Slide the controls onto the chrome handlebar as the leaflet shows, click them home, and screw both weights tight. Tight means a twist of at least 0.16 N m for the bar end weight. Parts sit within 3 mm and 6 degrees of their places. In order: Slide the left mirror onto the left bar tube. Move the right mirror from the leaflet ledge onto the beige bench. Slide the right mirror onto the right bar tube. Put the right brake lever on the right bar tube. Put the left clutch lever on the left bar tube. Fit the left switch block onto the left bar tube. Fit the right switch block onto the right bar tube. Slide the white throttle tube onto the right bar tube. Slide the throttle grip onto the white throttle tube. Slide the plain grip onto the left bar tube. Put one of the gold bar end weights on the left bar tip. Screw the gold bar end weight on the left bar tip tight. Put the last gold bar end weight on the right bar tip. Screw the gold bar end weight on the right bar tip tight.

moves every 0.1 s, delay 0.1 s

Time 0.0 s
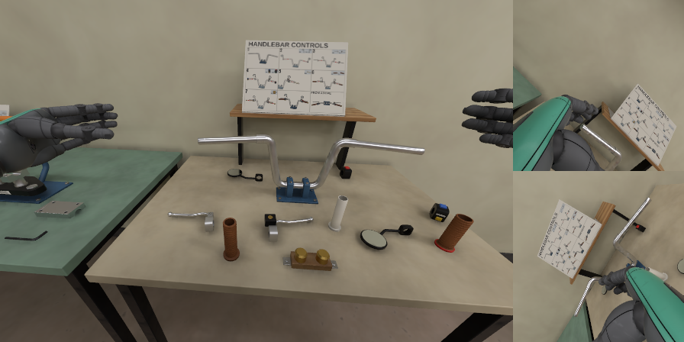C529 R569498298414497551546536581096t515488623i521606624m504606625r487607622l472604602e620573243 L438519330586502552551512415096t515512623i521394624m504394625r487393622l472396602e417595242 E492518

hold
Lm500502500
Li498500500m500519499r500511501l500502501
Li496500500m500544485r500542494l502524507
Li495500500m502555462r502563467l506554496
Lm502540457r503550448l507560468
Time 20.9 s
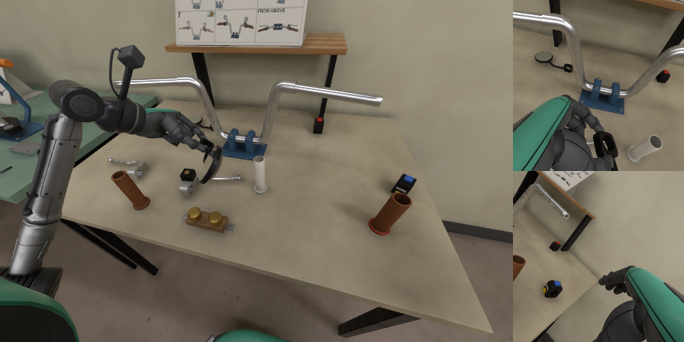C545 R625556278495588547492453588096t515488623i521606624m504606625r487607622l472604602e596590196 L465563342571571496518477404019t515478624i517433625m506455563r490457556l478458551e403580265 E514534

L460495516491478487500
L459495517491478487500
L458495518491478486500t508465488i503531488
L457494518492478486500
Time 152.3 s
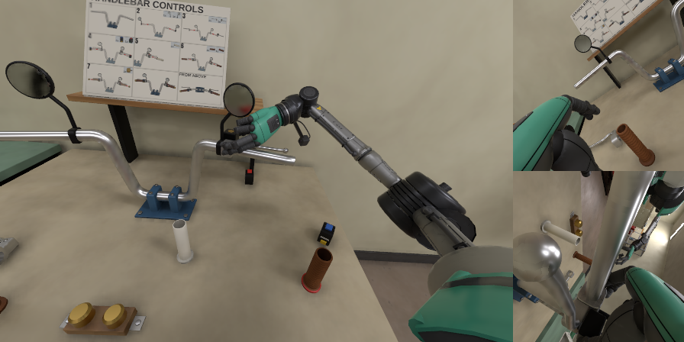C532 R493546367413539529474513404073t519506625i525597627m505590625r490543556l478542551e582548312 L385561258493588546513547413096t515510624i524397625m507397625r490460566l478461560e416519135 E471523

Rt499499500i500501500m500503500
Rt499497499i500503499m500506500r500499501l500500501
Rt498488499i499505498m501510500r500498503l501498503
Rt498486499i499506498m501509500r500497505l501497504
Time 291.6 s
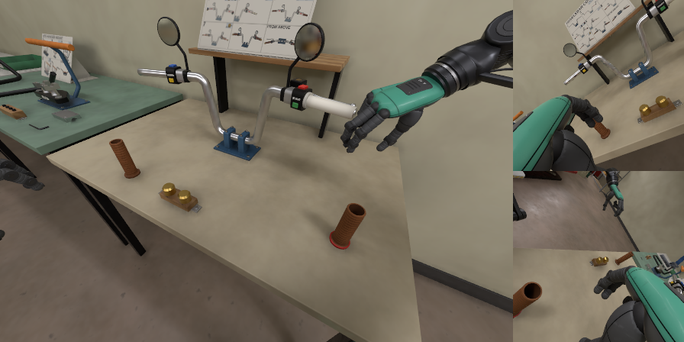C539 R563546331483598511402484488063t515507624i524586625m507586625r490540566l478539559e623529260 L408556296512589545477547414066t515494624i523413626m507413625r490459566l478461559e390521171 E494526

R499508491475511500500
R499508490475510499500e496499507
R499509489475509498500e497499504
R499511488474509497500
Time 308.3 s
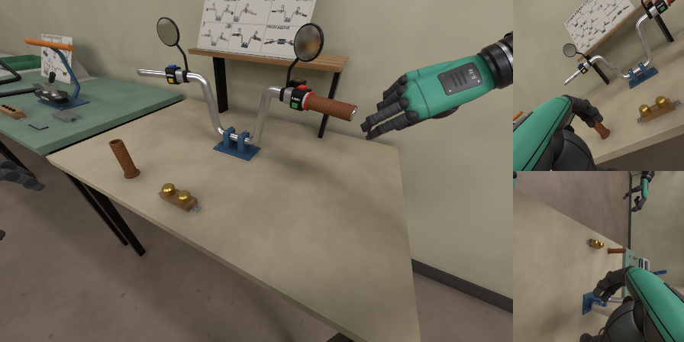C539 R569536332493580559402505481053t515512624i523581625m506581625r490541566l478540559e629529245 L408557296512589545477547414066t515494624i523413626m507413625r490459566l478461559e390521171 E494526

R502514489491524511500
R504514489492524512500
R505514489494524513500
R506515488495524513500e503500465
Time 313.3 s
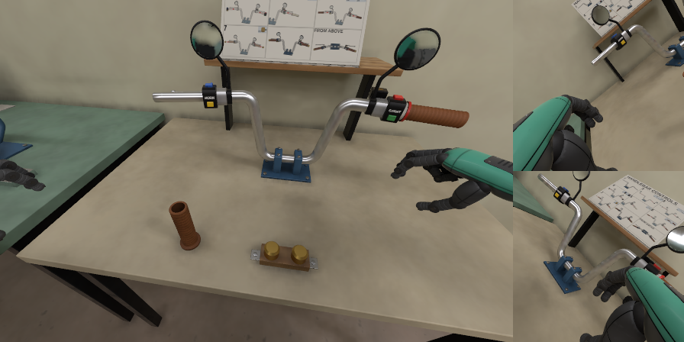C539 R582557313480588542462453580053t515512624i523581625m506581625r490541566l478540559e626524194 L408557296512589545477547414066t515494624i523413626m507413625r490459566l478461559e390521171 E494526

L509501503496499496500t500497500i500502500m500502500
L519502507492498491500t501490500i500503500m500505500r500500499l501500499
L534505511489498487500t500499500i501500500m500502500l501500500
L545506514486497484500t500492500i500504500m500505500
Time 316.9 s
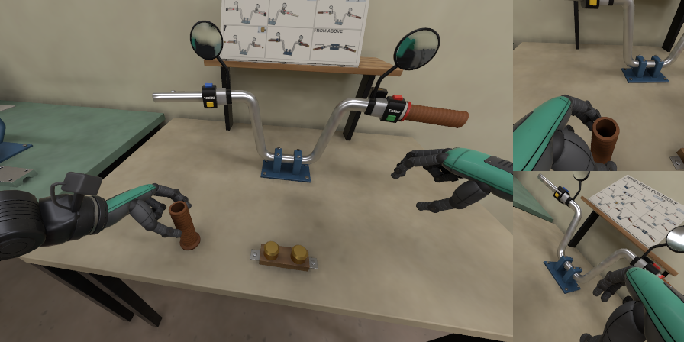C539 R582557313480588542462453580053t515512624i523581625m506581625r490541566l478540559e625524194 L464580310564577503505500400046t515484625i524422626m507423626r490460566l479461560e376541221 E494526

Lt500497500i500506500m500505500
Lt500501500i500501500m500502500
Lt500494498i499504498m500504498r500500499l500500499
Lt501485496i499507498m499506497r500500497l500500497
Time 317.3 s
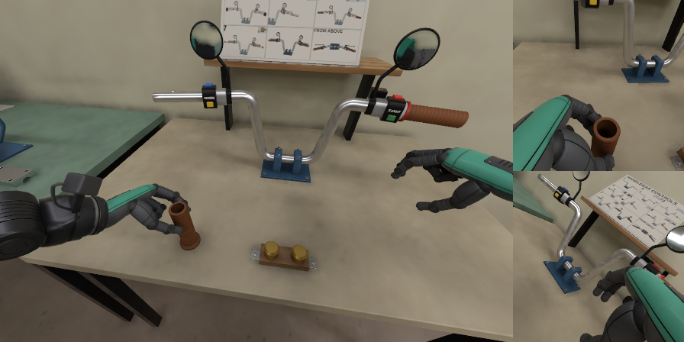C539 R582557313480588542462453580053t515512624i523581625m506581625r490541566l478540559e625524194 L464581310564577503505500400033t515478625i524431626m507431626r490460566l479461560e376541221 E494526

Lt502481495i499509498m499508497
Lr500500497l501500497
Lt502482496i499510498m500508498r500500497l501499498
Lr500500497l501499498
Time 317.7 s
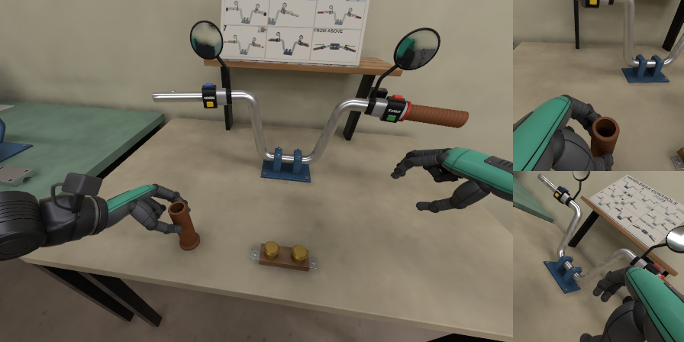C539 R582557313480588542462453580053t515512624i523581625m506581625r490541566l478540559e625524194 L464581310564577503505500400029t515476624i524431625m506432625r490460563l479461557e376541221 E494526

Lr500500497l500500498
hold
Lr500500497l500500498
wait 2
L500486500r499499499l500499498
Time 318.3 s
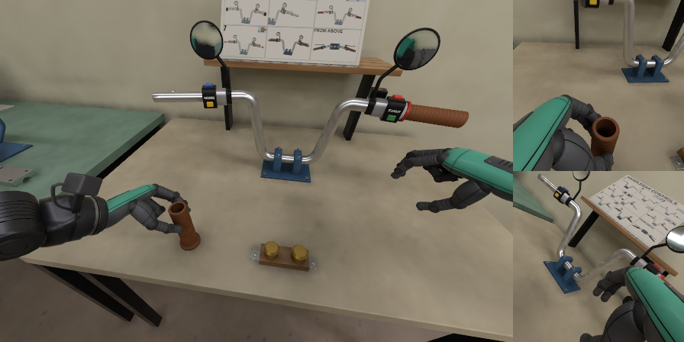C539 R582557313480588542462453580053t515512624i523581625m506581625r490541566l478540559e625524194 L464581310564577503505500400029t515475624i524431626m506432625r491460558l479460553e376541221 E494526

L498471501499499499500
L494458506496497494500
L488454512494494489500r500499499l500499499
L480462520491492483500
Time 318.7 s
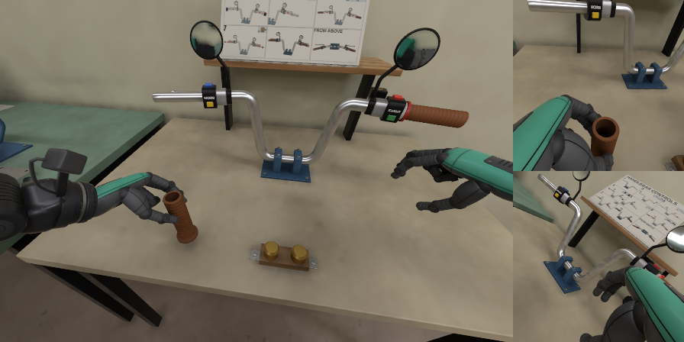C539 R582557313480588542462453580053t515512624i523581625m506581625r490541566l478540559e625524194 L463571311567575503507498400029t515475624i524431626m506432625r490459557l478459551e376538221 E494526

L474475526490491480500
L470488529489490479500r500498499
L469495530489489479500
L469499530488489479500e501505507
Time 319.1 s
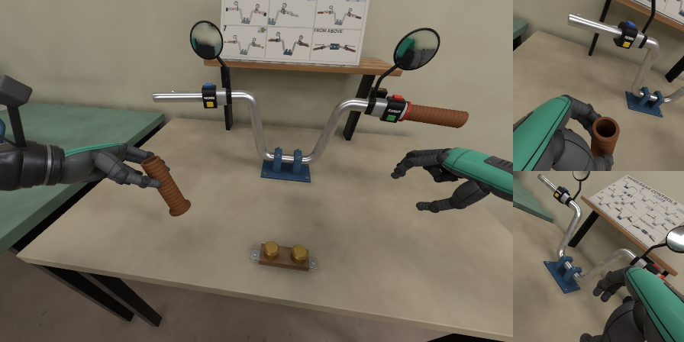C539 R582557313480588542462453580053t515512624i523581625m506581625r490541566l478540559e625524194 L454558321583556504517481403029t515475624i524431626m506432625r490458556l478458551e376538221 E494526

L470501529488489479500
L471500528489489479500
L471499526489489479500
L470496525489488480500
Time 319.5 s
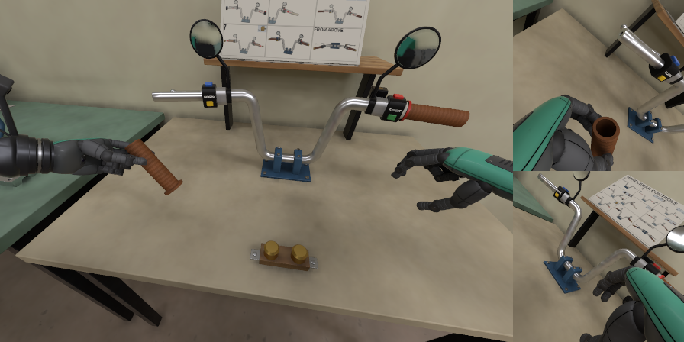C539 R582557313480588542462453580053t515512624i523581625m506581625r490541566l478540559e625524194 L442557333595530511523459412029t515475624i524431626m506432625r490457556l478458551e377540224 E494526

L470495525488488480500
L469493525488487480500
L467490526489487481500
L463487527490486481500
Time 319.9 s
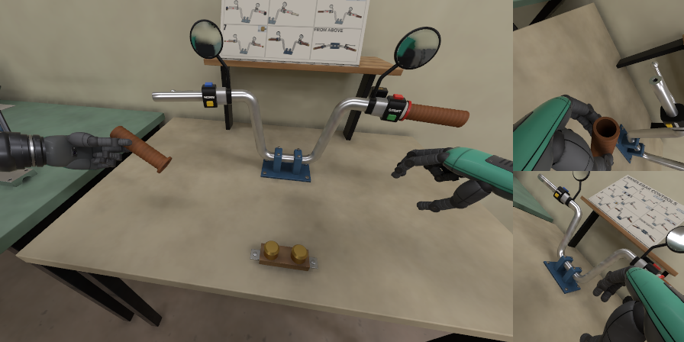C539 R582557313480588542462453580053t515512624i523581625m506581625r490541566l478540559e625524194 L429555344597504524522439424029t515475624i524431626m506432625r490457556l478458551e378544228 E494526

L460485528490486481500
L457483530490485481500
L458480532491485481500
L471480534492486481500
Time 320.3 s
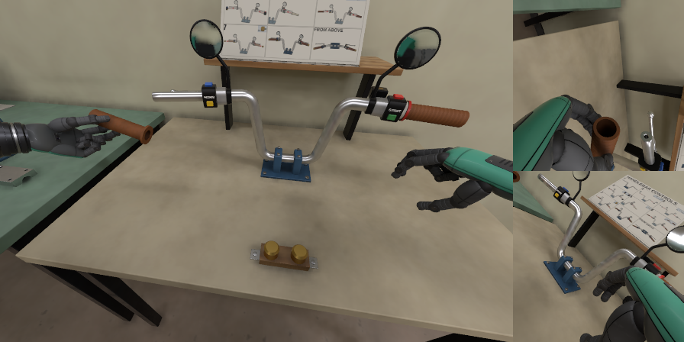C539 R582557313480588542462453580053t515512624i523581625m506581625r490541566l478540559e625524194 L413548356588484544517423438029t515475624i524431626m506432625r490457556l478458551e380547235 E494526

L488482534492487483500
L507488528494490487500
L518493520496493491500
L516498510
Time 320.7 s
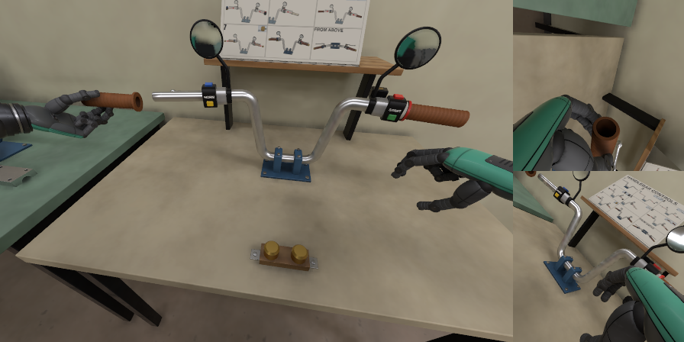C539 R582557313480588542462453580053t515512624i523581625m506581625r490541566l478540559e625523194 L405541370574470560507414449029t515475624i524431626m506432625r490457556l478458551e384547244 E494526

hold
L500500500500499500500
hold
hold
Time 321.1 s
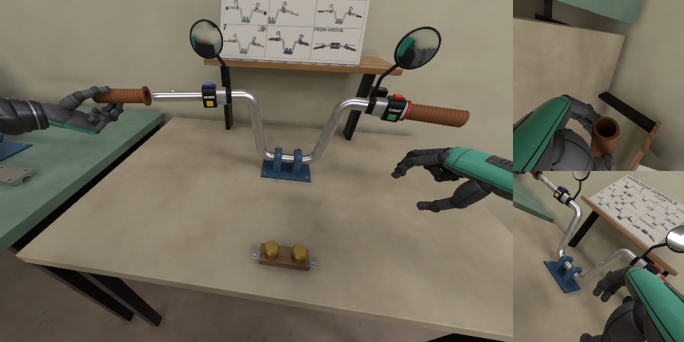C539 R582557313480588542462453580053t515512624i523581625m506581625r490541566l478540559e625524194 L409540373571468563505413450029t515475624i524431626m506432625r490457556l478458551e385547246 E494526

L507501498e498496497
L512501496500500499500
L509500497
hold
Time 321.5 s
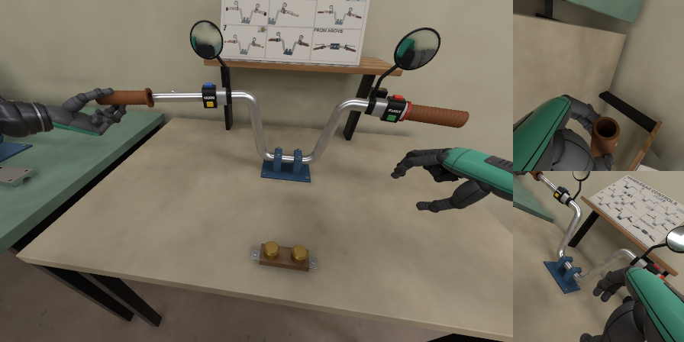C539 R582557313480588543462453580053t515512624i523581625m506581625r490541566l478540559e625524194 L412541373570468563505413450029t515475624i524431626m506432625r490457556l478458551e384547245 E494526

hold
hold
L501499499
L502498499
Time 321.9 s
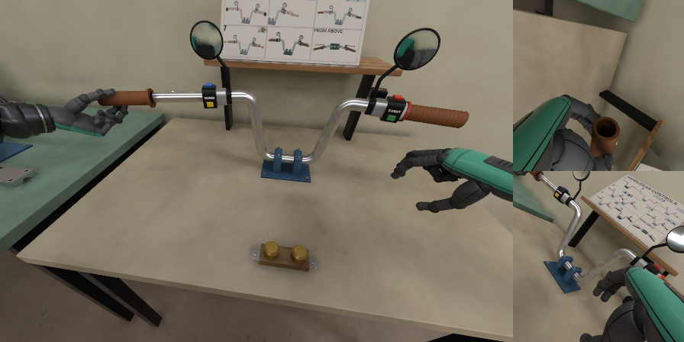C539 R582558313480588542462453580053t515512624i523581625m506581625r490541566l478540559e625524194 L412541372570468563505413450029t515475624i524431626m506432625r490457556l478458551e384547245 E494526

L503498500
L504499501
L505500501
L505499500
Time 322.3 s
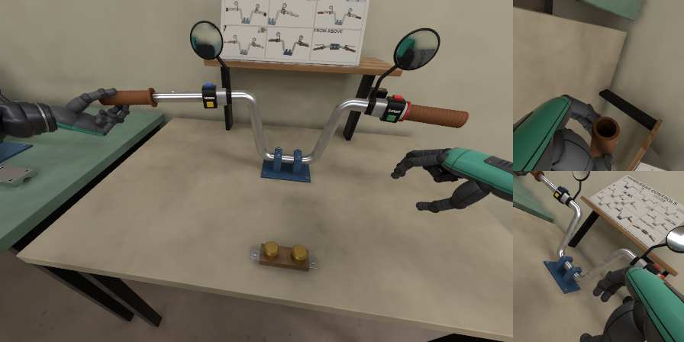C539 R582557313480588542462453580053t515512624i523581625m506581625r490541566l478540559e625524194 L414541373570468563505413450029t515475624i524431626m506432625r490457556l478458551e384547245 E494526

L505499500
L505499500i499511497
L505499501
L505499501
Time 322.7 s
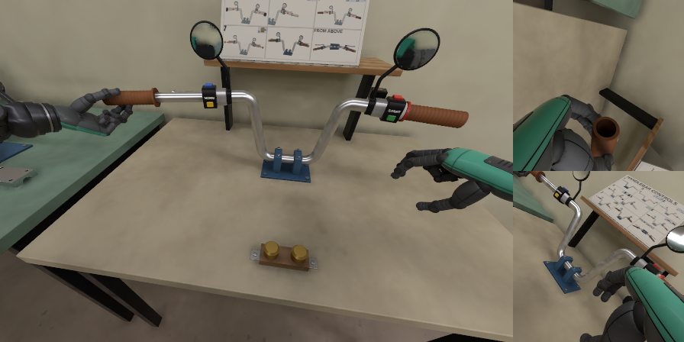C539 R582557313480588542462453580053t515512624i523581625m506581625r490541566l478540559e625524194 L416541373570468563505413450029t515475624i524431625m506432625r490457556l478458551e384547245 E494526

L505500500
hold
hold
hold
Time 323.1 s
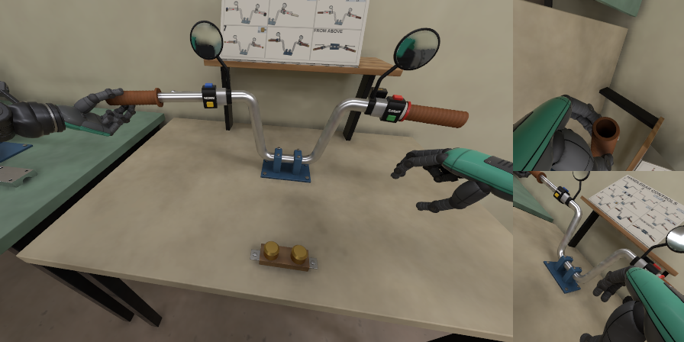C539 R582557313480588542462453580053t515512624i523581625m506581625r490541566l478540559e625524194 L417541373570468563505413450029t515476624i524432625m506432625r490457556l478458551e384547245 E494526

L512499501
L524499503
L533499504500500500500
L534500504
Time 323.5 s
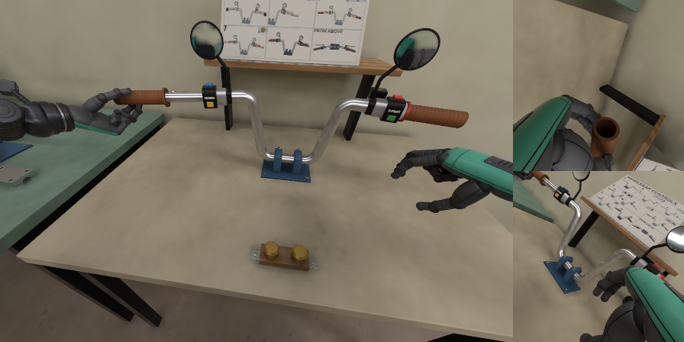C539 R582557313480588542462453580053t515512624i523581625m506581625r490541566l478540559e625524194 L423541374570468563505413450029t515476624i524432625m506432625r490457556l478458551e385547246 E494526

L535500504
L534500503
L532500503
L528500503
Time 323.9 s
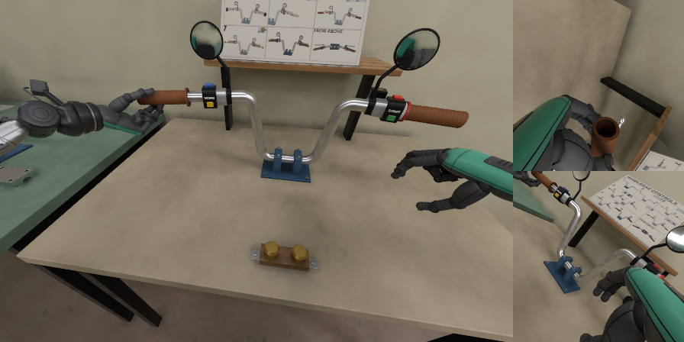C539 R582557313480588542462453580053t515512624i523581625m506581625r490541566l478540559e625524194 L437541375570467563505413450029t515476624i524432625m506432625r490457556l478458551e387546250 E494526

L517500502
hold
L501500500
hold
hold
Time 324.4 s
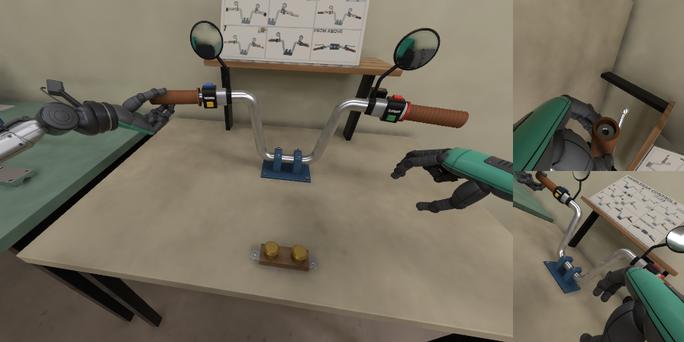C539 R582557313480588542462453580053t515512624i523581625m506581625r490541566l478540559e625524194 L443541376570467563505413450029t515476624i524432625m506432625r490457556l478458551e388546252 E494526

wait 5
L502500500t503472491i497516495m500512496r500500501l500500501
L504500501t505463485i497520493m500517494
L506500501i497521493e500495502
L506500501t505461484i498522493m499518493r500500499e500495502
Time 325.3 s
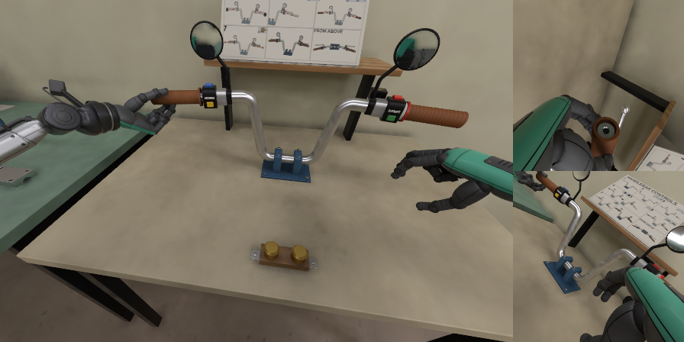C539 R582557313480588542462453580053t515512624i523581625m506581625r490541566l478540559e625524194 L444541376570467563505413450028t515475624i523432625m507433625r490457557l478458551e388546253 E494526

L505500501e500497502
L506500501e501499502
L507500501e502499502
L508499501e502499503
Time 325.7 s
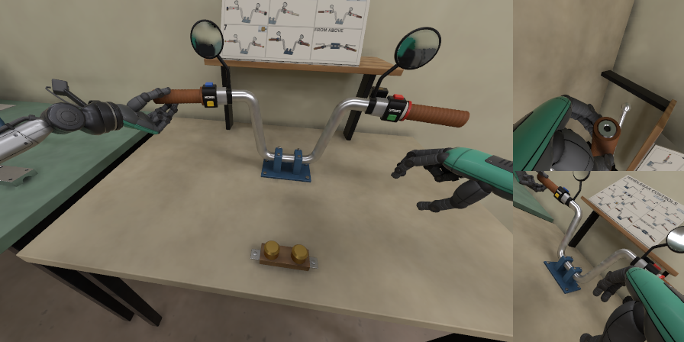C539 R582557313480588543462453580053t515512624i523581625m506581625r490541566l478540559e626524194 L446541376570467563505413450028t516476624i525433625m507433625r490457556l478458551e388544253 E494526

L510499501e502499504
L512500502e502500504
L513499502e503499505
L515499502e504500505
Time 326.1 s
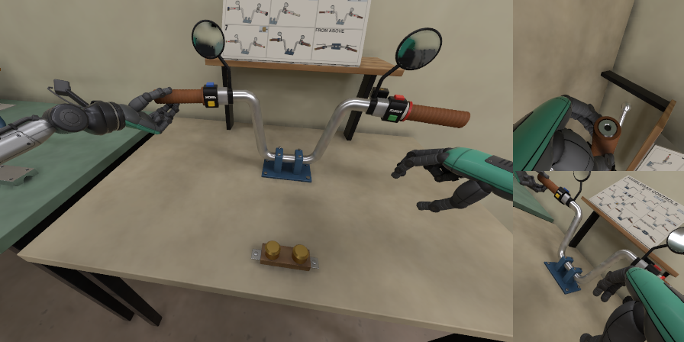C539 R582557313480588543462453580053t515512624i523581625m506581625r490541566l478540559e626524194 L447541376570467564505414450028t517476624i525433625m507433625r490457556l478458551e389544253 E494526

L517499502499501501500
L518500502i496520493m498518492l501500499
L520500503
L503499502500501500500 B500500500
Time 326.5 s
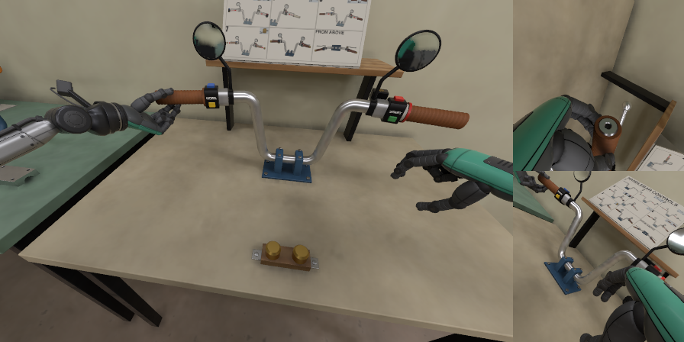C539 R582557313480588543462453580053t515512624i523581625m506581625r490541566l478540559e626524195 L448541377569468564506413450028t517476624i525433625m507434625r490457556l478458551e390544254 E494526

hold
hold
hold
hold
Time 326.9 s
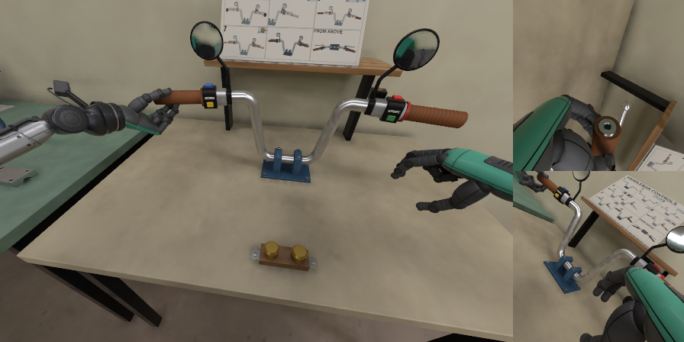C539 R582557313480588543462453580053t515512624i523581625m506581625r490541566l478540559e626524194 L446541376569468564506413450028t517476625i524433625m506434625r490457556l478458551e388544253 E494526

hold
L503500501499501500500
L500500501
L498500501
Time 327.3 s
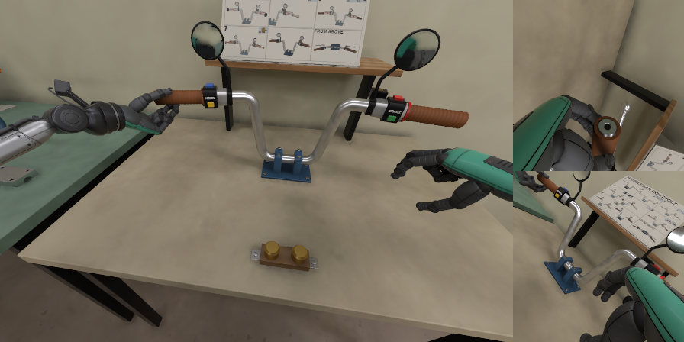C539 R582557313480588543462453580053t515512624i523581625m506581625r490541566l478540559e626524194 L447541376570468564505413451028t516476625i524433625m506434625r490457556l478458551e389544253 E494526

L496500501
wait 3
Lt502479494i499510497m500509497
Lt501500500i500501500m500501500
Lt500501500i500499500m500499500
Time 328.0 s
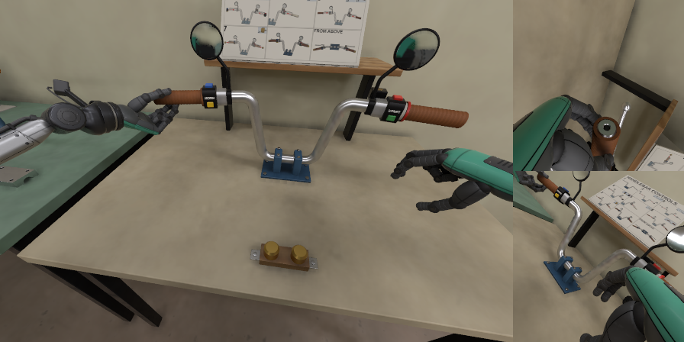C539 R582558313480588543462453580053t515512624i523581625m506581625r490541566l478540559e625524194 L446541376570468564505413451028t515476625i524432625m506433625r490457556l478458551e388545253 E494526

Lt500501500i500498500m500498500
L497499500t500500499i500498500m500498500
Lt501501500i500497500m500497500
Lt501507499i500492500m500492500r500502504l500502503
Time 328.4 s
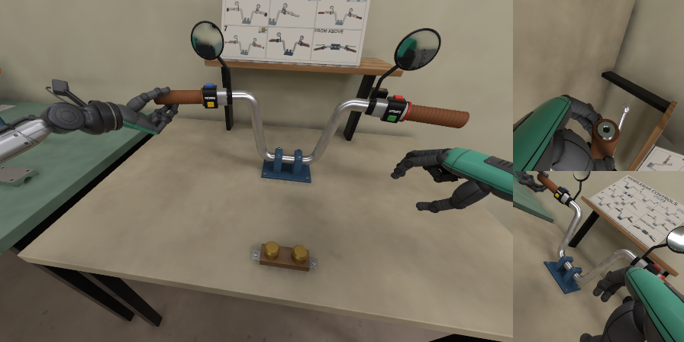C539 R582558313480588542462453580053t515512624i523581625m506581625r490541566l478540559e625524194 L445541376570468564505413451034t515479624i524430625m506431625r490457556l478458551e388545253 E494526

Lt500511500i500488500m500487500l500501503
Lt500508500i500491500m501491500r500502507l501502506
Lt500503500l500501503
Lm500499500r500501504
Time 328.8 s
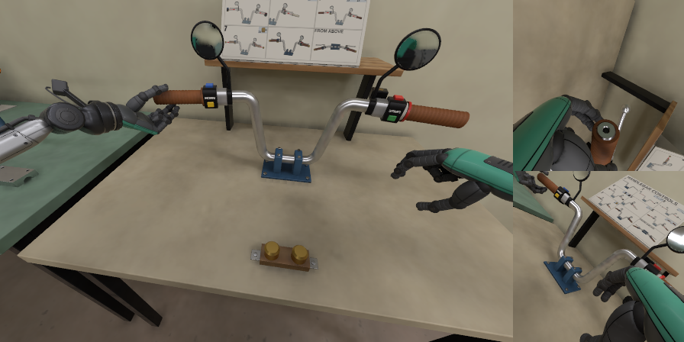C539 R582558313480588542462453580053t515512624i523581625m506581625r490541566l478540559e625524194 L445541376570468564505413451055t515489624i524419625m506419625r490460562l479460556e388545253 E494526

Lt500499500l500500502
L495502495r500500502
L484506487
L470510478501501501500r500500502l500500502
L457510473
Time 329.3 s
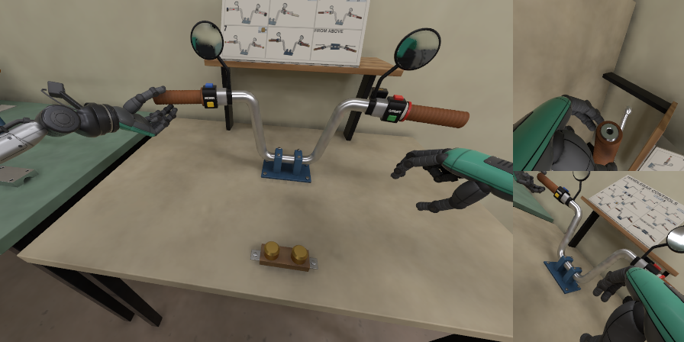C539 R582558313480588542462453580053t515512624i523581625m506581625r490541566l478540559e625524194 L443542374570468564505413451054t515488624i524419625m506419625r490460565l478460558e387545250 E494526

L455511466502505505500
L463510457504511511500
L481510451506516516500
L504509449507518518500
